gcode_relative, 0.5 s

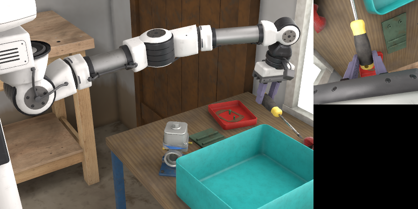R 903 -151 148, -9 15 -98, -99 13 11, 32. Base. Camera 25 -997 758, 44 76 -47, 86 -52 -3

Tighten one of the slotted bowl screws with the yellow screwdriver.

G91 G1 X-6.9 Y7.4 Z100.5 A24.5 B-5.7 C-27.6 S0.0
